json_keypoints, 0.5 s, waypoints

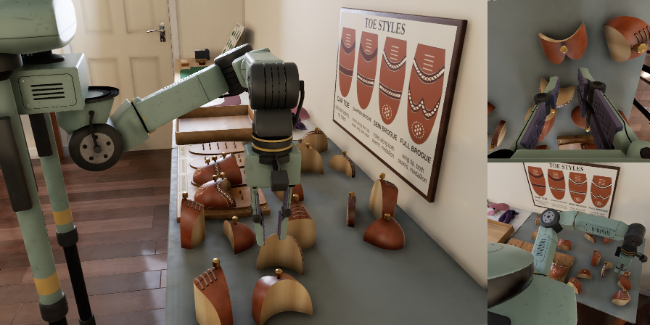R 515 -340 935, 0 1 -100, -98 20 0, 26. Base. Camera 309 -907 1312, 25 89 -39, 96 -28 -1
{"arm": {"points": [515.1, -341.1, 1054.9, 537.7, -344.7, 934.9, 492.9, -335.7, 934.9]}, "base": [0.0, 0.0, 0.000]}

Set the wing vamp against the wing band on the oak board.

{"arm": {"points": [515.9, -381.2, 1039.8, 539.8, -380.8, 919.9, 494.1, -382.4, 919.6]}}
